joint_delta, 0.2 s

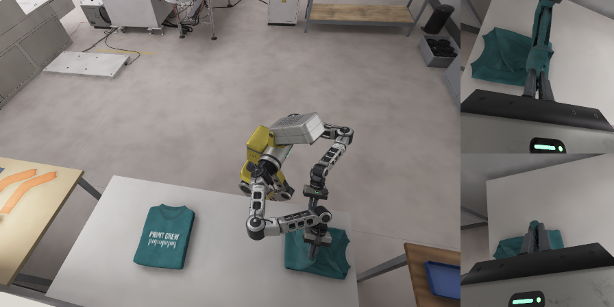R joints 123 68 -112 114 -114 110 104, 418 -439 242, 18 -63 -76, -94 -35 6, 7. L joints 103 -2 -86 98 -99 55 40, 340 -230 242, 19 -64 -74, -94 -35 6, 7. Torso joints 360. Base. Camera 291 -806 1391, -35 48 -81, 85 52 -6

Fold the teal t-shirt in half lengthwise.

R458435501415522474493501 L468515501441564512399500 B500500500
